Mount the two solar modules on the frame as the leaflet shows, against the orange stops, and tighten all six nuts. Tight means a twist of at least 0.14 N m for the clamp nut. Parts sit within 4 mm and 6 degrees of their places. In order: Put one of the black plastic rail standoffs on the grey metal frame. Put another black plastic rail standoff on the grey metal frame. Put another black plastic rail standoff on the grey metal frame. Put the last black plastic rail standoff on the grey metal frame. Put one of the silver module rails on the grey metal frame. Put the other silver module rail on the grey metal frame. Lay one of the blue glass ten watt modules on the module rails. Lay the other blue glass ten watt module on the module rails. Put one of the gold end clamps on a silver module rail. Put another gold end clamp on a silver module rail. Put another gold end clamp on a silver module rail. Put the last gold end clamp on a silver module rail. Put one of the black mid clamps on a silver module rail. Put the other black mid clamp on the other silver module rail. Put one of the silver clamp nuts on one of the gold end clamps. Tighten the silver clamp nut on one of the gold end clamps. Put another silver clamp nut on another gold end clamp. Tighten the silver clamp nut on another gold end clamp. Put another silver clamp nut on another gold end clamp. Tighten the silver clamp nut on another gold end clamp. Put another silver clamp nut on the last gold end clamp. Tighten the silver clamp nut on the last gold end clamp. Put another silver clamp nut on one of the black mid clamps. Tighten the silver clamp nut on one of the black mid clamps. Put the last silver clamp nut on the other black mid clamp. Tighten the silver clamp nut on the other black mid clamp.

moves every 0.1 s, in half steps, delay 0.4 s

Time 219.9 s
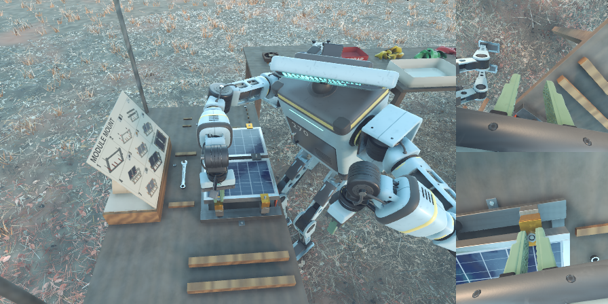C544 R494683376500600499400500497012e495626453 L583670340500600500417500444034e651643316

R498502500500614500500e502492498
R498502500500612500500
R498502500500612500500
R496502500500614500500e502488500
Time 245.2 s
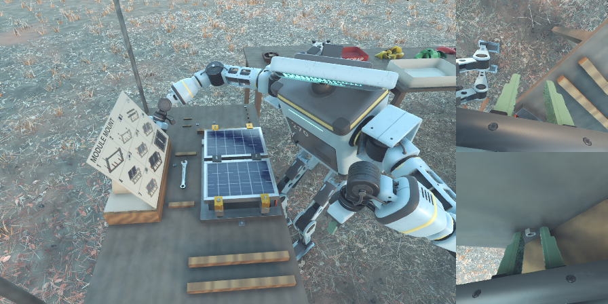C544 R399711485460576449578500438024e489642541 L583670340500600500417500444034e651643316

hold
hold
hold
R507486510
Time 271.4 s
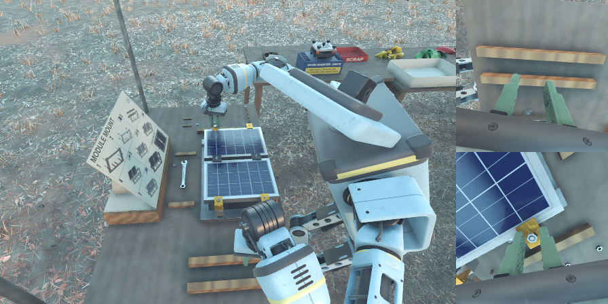C544 R487683484499600500401500515021e557625516 L521670314500600500401500510034e557643252

R500500500498388500500
R500498500498388500500
R500500500500402500486e502502502
R500502500500478500500
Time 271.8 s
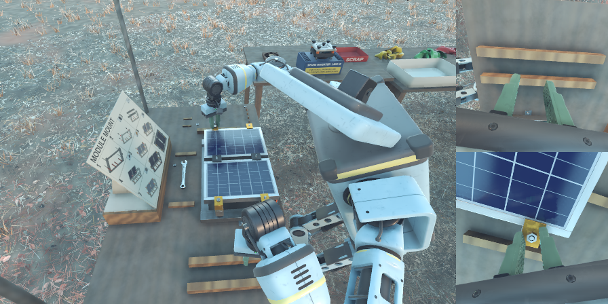C544 R487683484500600500422500437021e557626516 L521670314500600500401500510034e557643252

R500500500500562500500
R500500500500606500500e502494502
R500500500500612500500
R500500500500612500500
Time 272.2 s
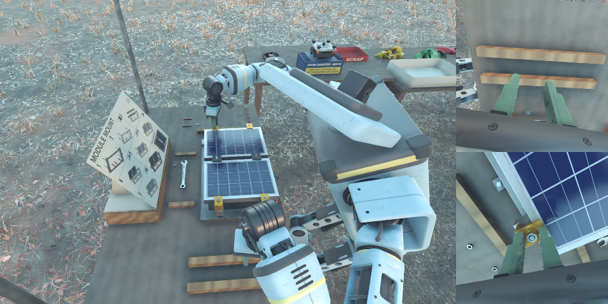C544 R487683484500600500483500402021e557627516 L521670314500600500401500510034e557643252

R500500500502612500500e500496500
R500500500502612500500
R500500500500612500500e500490498 Le500498500
R500500500500614500500
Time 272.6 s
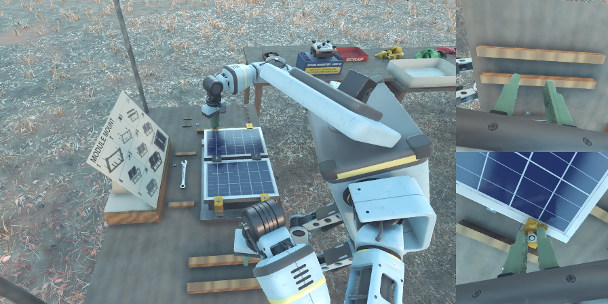C544 R487683484500600499421499439014e557626516 L521670314500600500401500510034e557643252

R500500500500614498500
R500500500500612498500e498492496
R500500500500612500500
R500502500500612500500
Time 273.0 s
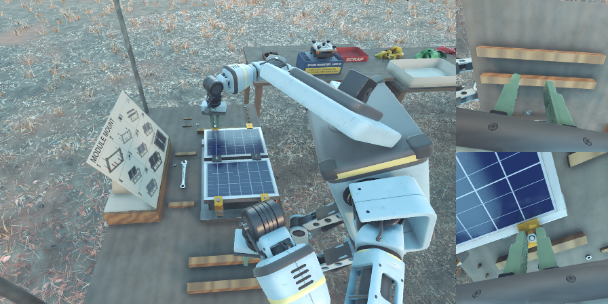C544 R487683484499600500402499518014e557625516 L521670314500600500401500510034e557643252

R500502500500614498500e500496498
R500502500500614498500
R500502500500614500500e500490498
R500502500500612500500
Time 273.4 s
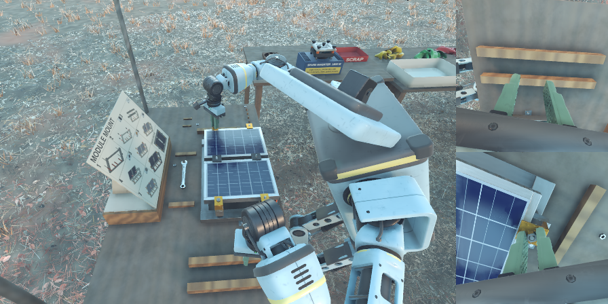C544 R487683484499600500447500585014e557624516 L521670314500600500401500510034e557643252

R500502500500614500500
R500502500500614500500e500492498
R500502500500614500500
R500502500500612500500
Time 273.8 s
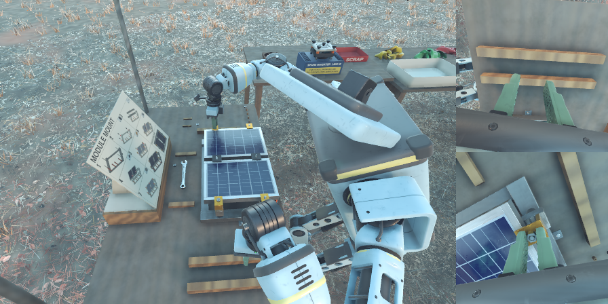C544 R487683484499600500527500596014e557623515 L521670314500600500401500510034e557643252

R500502500500612500500e500492498
R500502500500614500500
R500502500500614500500
R500502500500612500500e500492498
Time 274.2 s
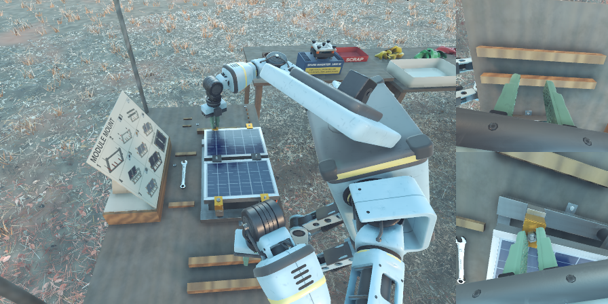C544 R487683484499600500590501544014e557621515 L521670314500600500401500510034e557643252

R500502500500606500500
R500500500500566500500
R500500500500526500500
hold
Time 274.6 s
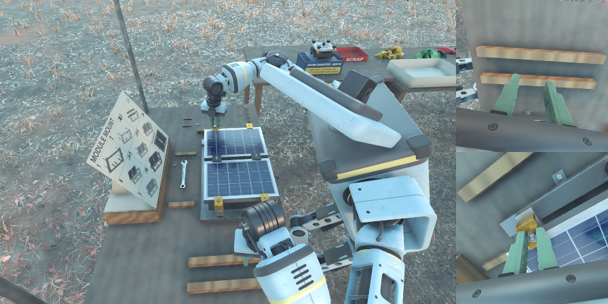C544 R487683484499600500593500463014e557620515 L521670314500600500401500510034e557643252

hold
R500500500500454500510
R500500500500408500507e498504500
R500500500500390500500
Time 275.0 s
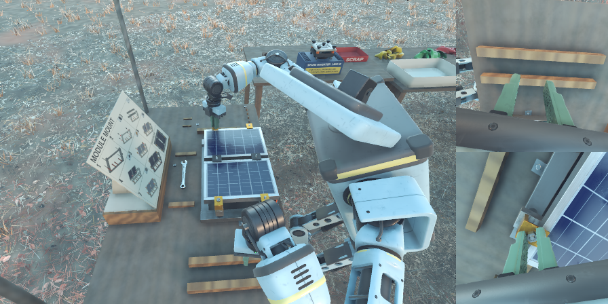C544 R487683484499600500571500429014e557619514 L521670314500600500401500510034e557643252

R498500498500390500500
R500502500500390500500e498506500
R500500500500388500500
R500498500500388500500
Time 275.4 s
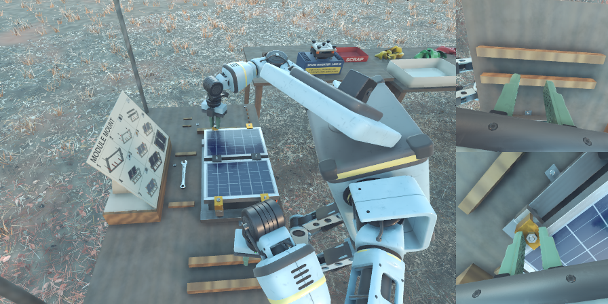C544 R487683484499600500594500466021e557620515 L521670314500600500401500510034e557643252

R500500500500390500500e500508502
R500500500498388500500
R500500500498390500500e500500500
R500500500500388500500
